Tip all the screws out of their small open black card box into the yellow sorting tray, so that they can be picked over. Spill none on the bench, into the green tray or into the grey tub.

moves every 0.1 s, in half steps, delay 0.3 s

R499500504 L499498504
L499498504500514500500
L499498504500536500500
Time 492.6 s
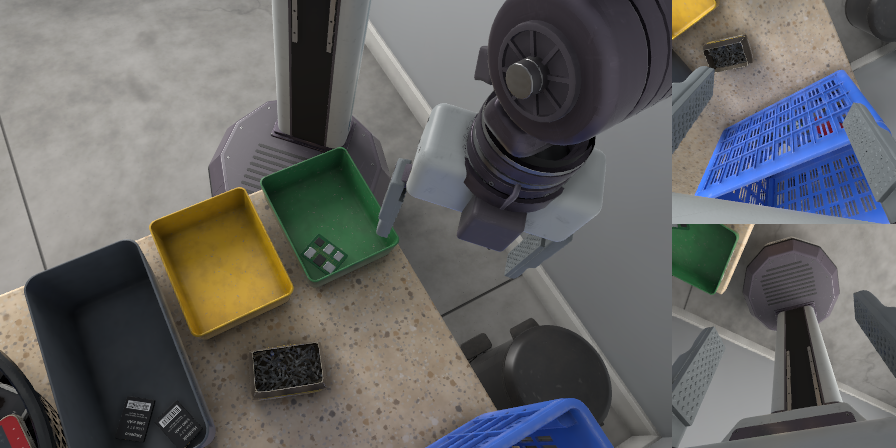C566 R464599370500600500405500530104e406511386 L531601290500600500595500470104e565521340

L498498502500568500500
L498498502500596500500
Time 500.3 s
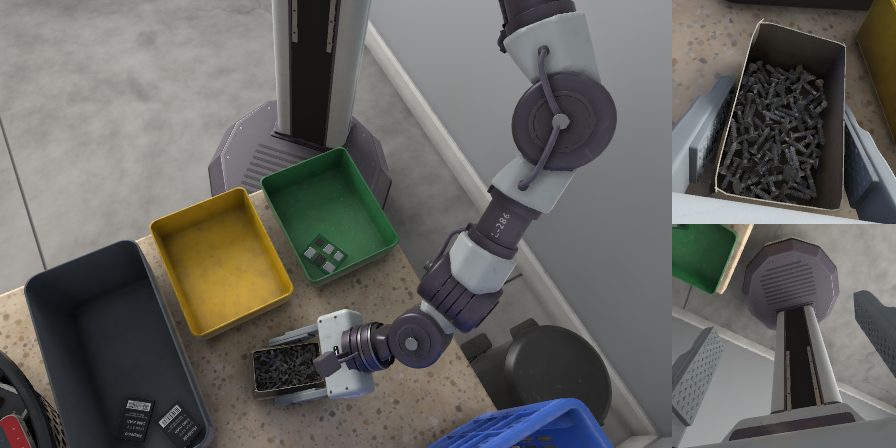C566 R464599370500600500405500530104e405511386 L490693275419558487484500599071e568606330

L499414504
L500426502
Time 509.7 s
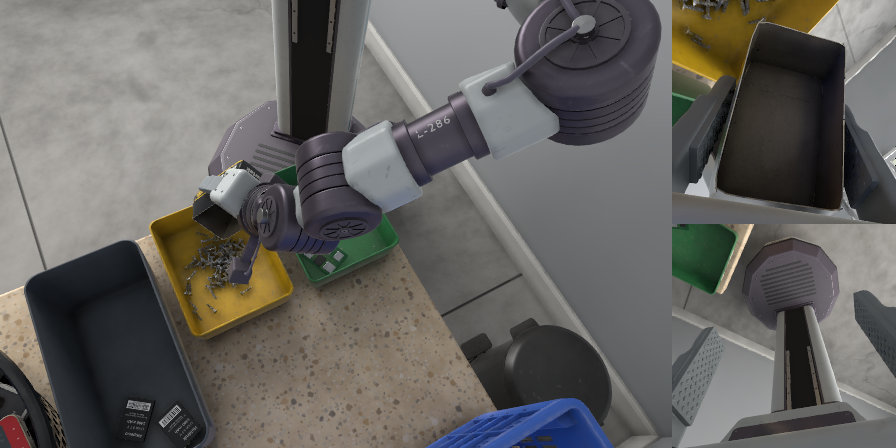C566 R464599370500600500405500530104e405511386 L471665332454577544428438533071e554574320

L515502470464514512500
L516502464464514512500
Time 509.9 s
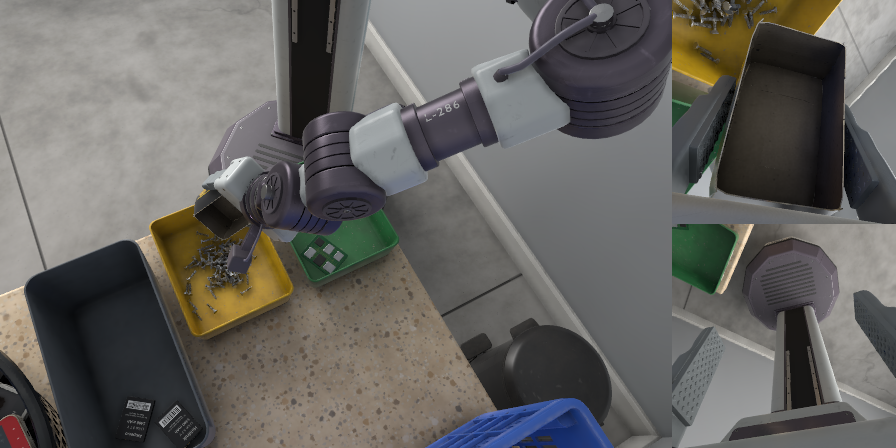C566 R464599370500600500405500530104e406511386 L472666331454581536431442544071e556572320

L517504458464514512500
L518504454463514514500
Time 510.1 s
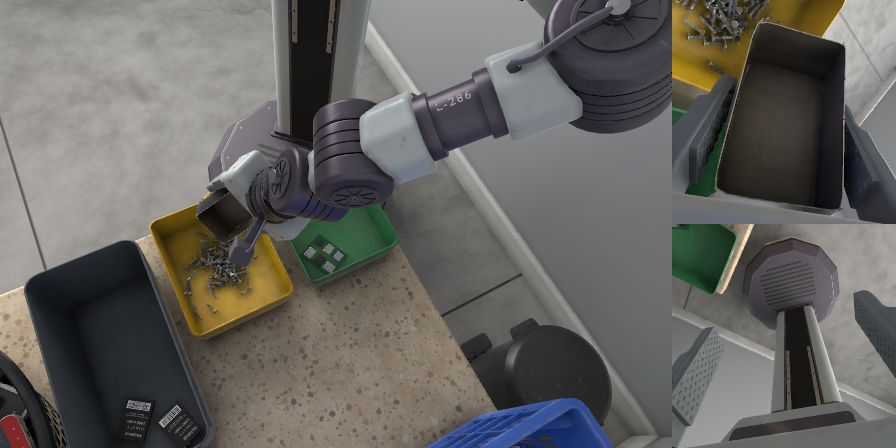C566 R464599370500600500405500530104e406511386 L473666329452584527435446554071e559571321

L519506448465516517500
L520506442465516517500e546532514
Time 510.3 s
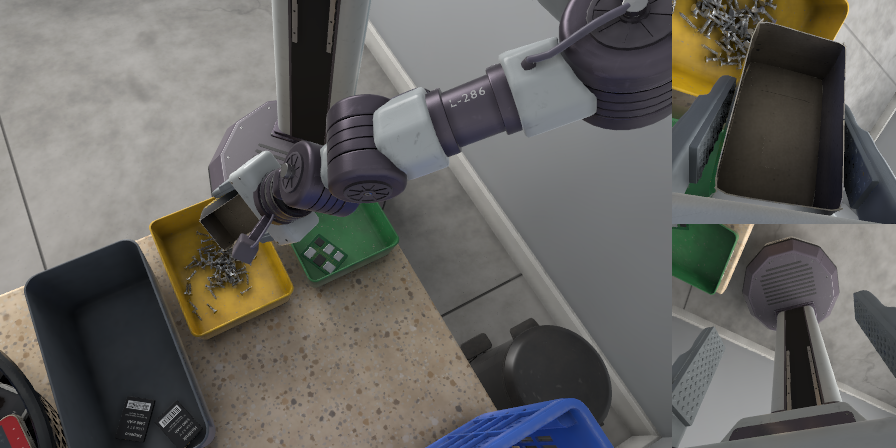C566 R464599370500600500405500530104e406511386 L475667326450585519440451563071e562571322

L521506436465514517500e548540516
L521506433465516519500e546534518
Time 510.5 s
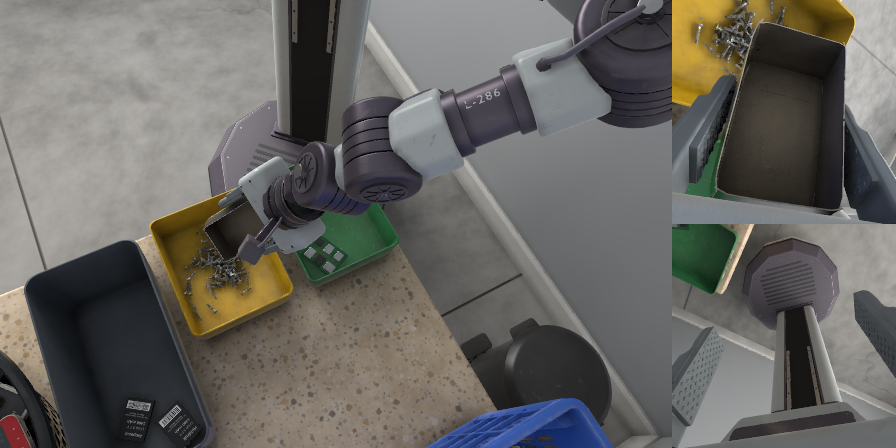C566 R464599370500600500405500530104e406511386 L477668321448584510445457572071e565571322

L522504427467516519500e534526514
L521504422466518521500e528526513
